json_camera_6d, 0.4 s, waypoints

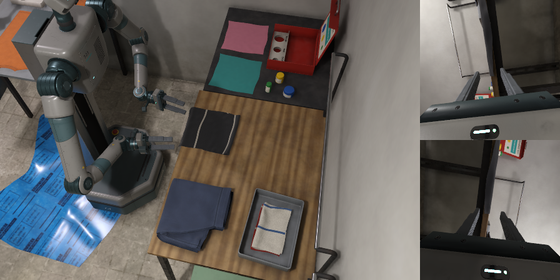R -195 16 1945, 100 -1 -5, -5 -55 -84, 61. L -144 -171 2067, 91 33 -26, 4 54 84, 61. Base. Camera 2436, -2 -54 -84
{"right": {"position": [-0.195, 0.016, 1.945], "rotation": [0.018, -0.837, 0.546, -0.052, -0.546, -0.836], "gripper": 0.061}, "left": {"position": [-0.144, -0.171, 2.067], "rotation": [-0.416, 0.773, -0.479, 0.044, 0.543, 0.838], "gripper": 0.061}, "base": [0.000, 0.000, 0.000]}

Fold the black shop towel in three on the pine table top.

{"right": {"position": [-0.165, 0.018, 1.941], "rotation": [0.020, -0.825, 0.565, -0.161, -0.560, -0.813], "gripper": 0.061}, "left": {"position": [-0.115, -0.165, 2.060], "rotation": [-0.413, 0.786, -0.460, 0.153, 0.558, 0.816], "gripper": 0.061}, "base": [0.000, 0.000, 0.000]}
